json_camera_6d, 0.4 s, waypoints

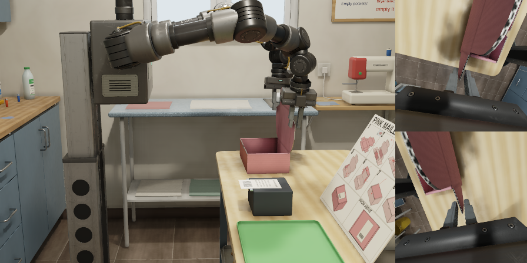R 330 -26 1651, -6 92 38, 100 6 2, 15. L 320 -96 1943, -5 100 8, -100 -4 -8, 16. Base. Camera 1385, -1 -97 -23
{"right": {"position": [0.330, -0.026, 1.651], "rotation": [0.005, -0.378, 0.926, 0.998, 0.057, 0.018], "gripper": 0.015}, "left": {"position": [0.320, -0.096, 1.943], "rotation": [0.075, 0.080, -0.994, -0.996, -0.043, -0.078], "gripper": 0.016}, "base": [0.000, 0.000, 0.000]}

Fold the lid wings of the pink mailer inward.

{"right": {"position": [0.331, -0.026, 1.650], "rotation": [0.006, -0.377, 0.926, 0.998, 0.058, 0.017], "gripper": 0.008}, "left": {"position": [0.321, -0.096, 1.943], "rotation": [0.074, 0.079, -0.994, -0.996, -0.041, -0.078], "gripper": 0.008}, "base": [0.000, 0.000, 0.000]}
